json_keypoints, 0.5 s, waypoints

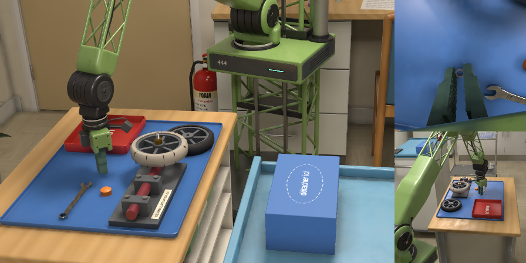R 892 -39 749, 0 0 -100, 60 80 0, 12. Base. Camera 2040 1009 1600, -75 -49 -44, -52 85 -6
{"arm": {"points": [891.9, -39.1, 868.7, 882.3, -51.8, 748.7, 901.8, -26.0, 748.7]}, "base": [0.0, 0.0, 0.000]}

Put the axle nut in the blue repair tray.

{"arm": {"points": [891.6, -39.2, 862.7, 877.7, -57.7, 742.6, 906.3, -20.0, 742.8]}, "base": [-0.1, 0.3, 0.000]}
